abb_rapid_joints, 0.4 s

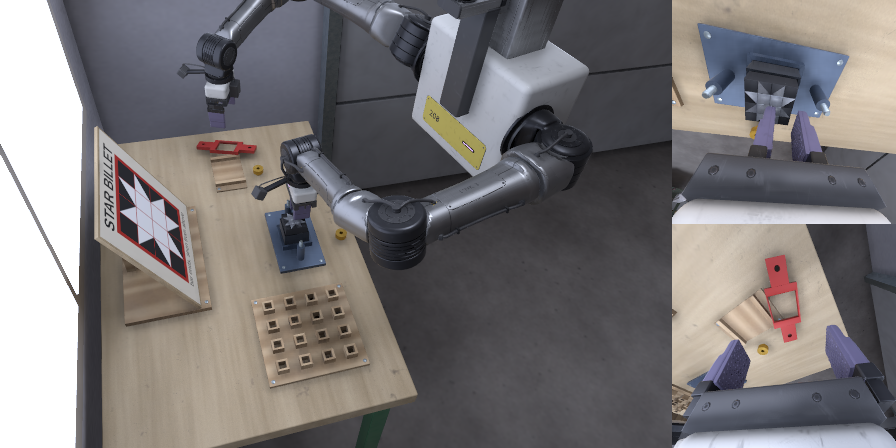R joints 113 72 -125 105 93 -75 67, 465 -452 139, 0 0 -100, -60 -80 0, 94. L joints 87 4 -102 96 85 -78 79, 428 -91 87, 0 -1 -100, -25 -97 1, 23. Torso joints 337. Camera 862 683 1034, -38 -55 -75, -86 51 7
T_ROB_R: MoveAbsJ [112.8,72.0,-125.3,104.5,93.4,-75.2,66.9], vmax, fine, tool0;
T_ROB_R: g_MoveTo 93.9;
T_ROB_L: MoveAbsJ [86.7,4.1,-101.7,96.4,85.4,-77.9,78.5], vmax, fine, tool0;
T_ROB_L: g_MoveTo 23.1;
Set_torso [337.3];

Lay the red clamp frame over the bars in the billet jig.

T_ROB_R: MoveAbsJ [102.3,74.6,-121.9,102.0,96.7,-63.8,61.0], vmax, fine, tool0;
T_ROB_R: g_MoveTo 71.9;
T_ROB_L: MoveAbsJ [91.4,8.1,-97.9,101.6,89.9,-81.6,78.8], vmax, fine, tool0;
T_ROB_L: g_MoveTo 63.1;
